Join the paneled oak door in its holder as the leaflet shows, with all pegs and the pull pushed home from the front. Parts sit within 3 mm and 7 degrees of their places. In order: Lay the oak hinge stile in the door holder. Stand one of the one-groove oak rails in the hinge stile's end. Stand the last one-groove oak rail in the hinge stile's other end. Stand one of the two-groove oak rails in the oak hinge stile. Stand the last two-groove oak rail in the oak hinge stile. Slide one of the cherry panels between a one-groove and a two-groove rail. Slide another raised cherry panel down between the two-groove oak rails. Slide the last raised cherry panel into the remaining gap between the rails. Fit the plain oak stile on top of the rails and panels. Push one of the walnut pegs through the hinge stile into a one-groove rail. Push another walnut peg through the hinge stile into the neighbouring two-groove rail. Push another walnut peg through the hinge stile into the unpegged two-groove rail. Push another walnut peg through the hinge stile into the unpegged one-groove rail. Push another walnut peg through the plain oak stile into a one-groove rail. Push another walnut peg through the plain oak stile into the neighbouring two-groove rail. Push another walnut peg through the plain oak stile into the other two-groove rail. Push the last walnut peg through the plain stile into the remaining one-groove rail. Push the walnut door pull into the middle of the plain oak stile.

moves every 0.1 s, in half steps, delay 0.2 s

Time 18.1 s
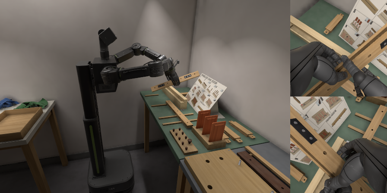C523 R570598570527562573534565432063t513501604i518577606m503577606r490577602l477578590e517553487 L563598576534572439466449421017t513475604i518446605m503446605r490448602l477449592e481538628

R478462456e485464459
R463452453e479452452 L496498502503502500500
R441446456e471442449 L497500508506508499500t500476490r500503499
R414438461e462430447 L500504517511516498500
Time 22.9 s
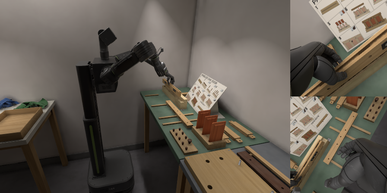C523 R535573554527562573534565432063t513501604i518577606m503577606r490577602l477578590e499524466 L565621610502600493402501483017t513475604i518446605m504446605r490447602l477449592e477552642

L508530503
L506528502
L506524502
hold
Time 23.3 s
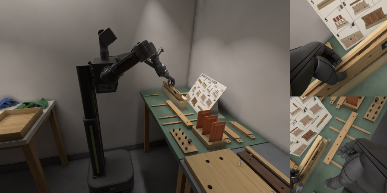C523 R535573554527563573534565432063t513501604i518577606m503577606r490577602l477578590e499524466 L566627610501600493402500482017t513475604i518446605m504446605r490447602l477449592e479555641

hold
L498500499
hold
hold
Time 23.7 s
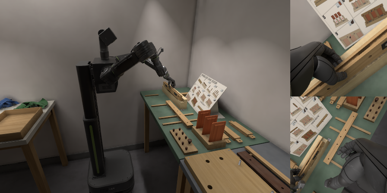C523 R535573554527563573534565432063t513501604i518577606m503577606r490577602l477578590e499524466 L567629611501600493402500482017t513475604i518446605m504446605r490447602l477449592e480557640

hold
L498496499
L502498501
L504500501498500499500
L506500502
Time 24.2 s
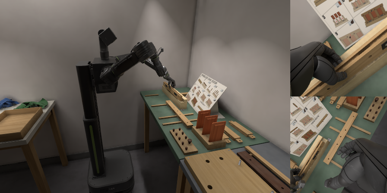C523 R535573554527562573534565432063t513501604i518577606m503577606r490577602l477578590e499524466 L568630611501600493402500482017t513475604i518446605m504446605r490447602l477449592e480557640

L504500501
L500502500
L497504500
L496508499e505502494
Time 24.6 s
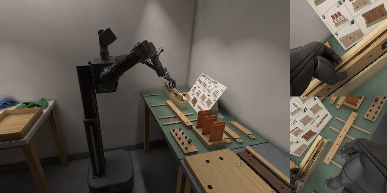C523 R535573554527563573534565432063t513501604i518577606m503577606r490577602l477578590e499524466 L569630611502600492402500482017t513475604i518446605m504446605r490447602l477449592e480558639

L496510499
L496512499
L497510500t500477491l500501499
R498500499
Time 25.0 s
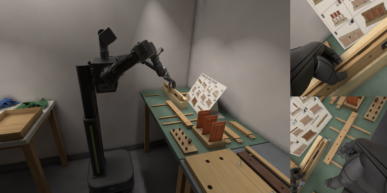C523 R535573554527562573535565432063t513501604i518577606m503577606r490577602l477578590e499524466 L569632611502600492402501482016t512475604i518446605m504446605r490447602l477449592e481558639

hold
hold
L499500502
L497500500
hold
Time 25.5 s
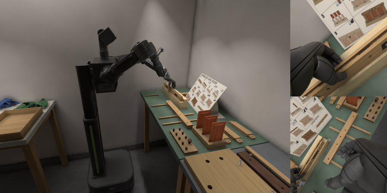C523 R535573554527562573535565432063t513501604i518577606m503577606r490577602l477578590e499524466 L569632611502600492402501482016t512475604i518446605m504446604r490447601l477450591e481559639

hold
hold
hold
hold
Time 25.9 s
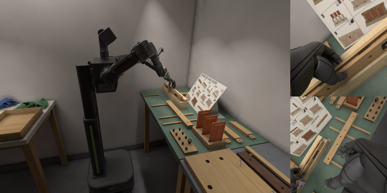C523 R535573554527562573534565432063t513501604i518577606m503577606r490577602l477578590e499524466 L569632611502600492402500482017t512475604i518446605m504446605r490447601l477450591e481559639

L496500499
L496498499501498498500
hold
L496500499
L496502499
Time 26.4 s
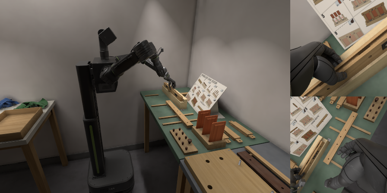C523 R535573554527562573534565432063t513501604i518577606m503577606r490577602l477578590e499524466 L569632611502600493402501482017t512475604i518446605m504446605r490447602l477450591e481558639

L496506499
L497510500
L498510499
hold
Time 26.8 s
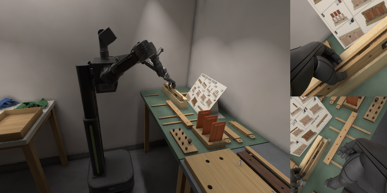C523 R535573554527563573534565432063t513501604i518577606m503577606r490577602l477578590e499524466 L569633611502600493402501481017t512475604i518446605m504446605r490447602l477450591e481559639

Lt501476491m500506499r500503499
hold
hold
L497500500500500500500
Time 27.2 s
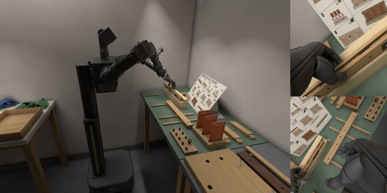C523 R535573554527562573534565432063t513501604i518577606m503577606r490577602l477578590e499524466 L569633611503600493402502481017t512475604i518446605m503447604r489447602l477450591e481559639

hold
hold
hold
L497498500
hold
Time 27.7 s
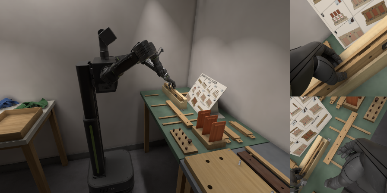C523 R535573554527562573534565432063t513501604i518577606m503577606r490577602l477578590e499524466 L569633611503600493402502481017t512476604i518446605m503447605r489447602l477450591e481559639

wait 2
Lt501482494i499510497m500504499r500502500
Lt500495499i500503500m500501500r500501500
Lt500501500i500499500m500499500r500499500l500499500
Lt500501500i500499500m500498500r500498500l500498500
Lt500501499i500498499m500497500r500497500l500497500
Lt500501499i500497499m500497500r500497500l500497500
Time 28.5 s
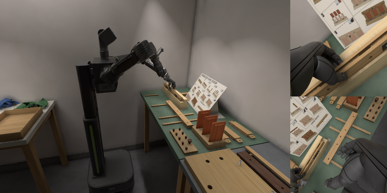C523 R535573554527562573534565432063t513501604i518577606m503577606r490577602l477578590e499524466 L569633611503600493402502481020t512478605i518445605m503446605r489446602l477449591e481559639

Lt500506500i500493500m500493501r500494500l500492500
Lt500507500i500491500m500490500r500492500l500489501
Li500495501m500489501l500489500
Lt500503500m500491500l500493500
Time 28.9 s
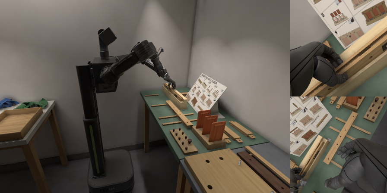C523 R535573554527562573534565432063t513501604i518577606m503577606r490577602l477578590e499524466 L569633611503600493402502481027t512481604i518440605m503442605r489441602l477444591e481559639

Lm500497500
hold
Lm500501501
Lm500502501
